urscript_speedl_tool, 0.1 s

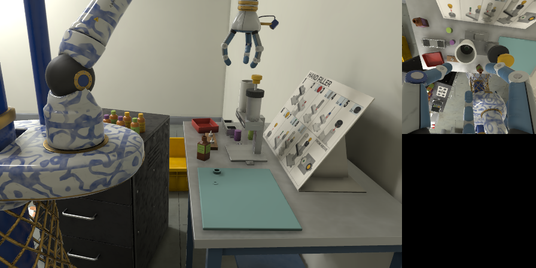R 138 130 1019, 0 100 1, -35 1 -94, 72, tips 0 -44 146, 37 22 146, -39 22 146. Base. Camera 1234, 2 35 94, 100 -5 0

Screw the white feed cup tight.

speedl(in_tool([-0.064, 0.063, -0.068, 0.00, 0.00, 0.00]), a=5)
rq_move(106)
set_thumb([0.000, 0.000, 0.000])
set_index([0.000, 0.000, 0.000])
set_middle([0.000, 0.000, 0.000])
set_base([0.000, 0.000, 0.00])
